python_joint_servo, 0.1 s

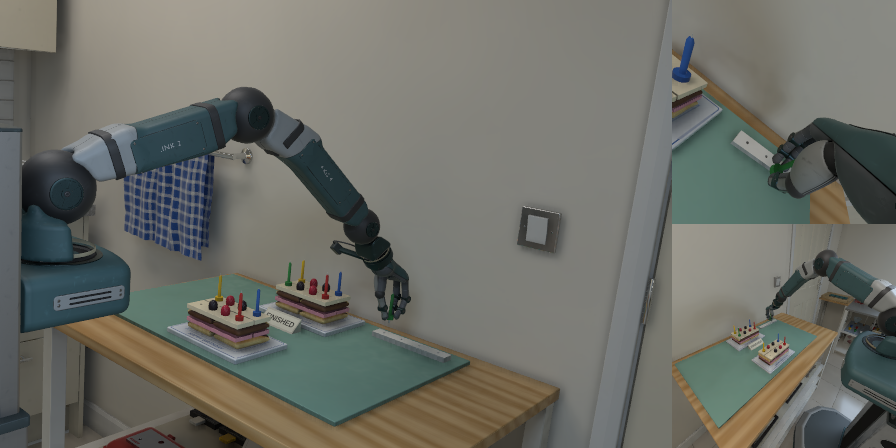R joints 13 62 70 10 -5, 764 -153 94, 1 -6 -100, 99 -15 1, 12, tips 15 34 125, 24 61 125, 6 61 125. Torso joints 721. Base. Camera -469 -996 572, 76 63 -19, 65 -75 10
arm.servo_j([0.230, 1.078, 1.229, 0.171, -0.093])
arm.gripper.move(0.012)
arm.move_thumb(0.015, 0.034, 0.125)
arm.move_index(0.024, 0.061, 0.125)
arm.move_middle(0.006, 0.061, 0.125)
torso.move(0.721)
base.move(0.000, 0.000, 0.000)

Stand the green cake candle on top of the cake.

arm.servo_j([0.187, 0.936, 1.455, 0.101, -0.091])
arm.gripper.move(0.000)
arm.move_thumb(0.016, 0.038, 0.124)
arm.move_index(0.023, 0.059, 0.125)
arm.move_middle(0.006, 0.060, 0.125)
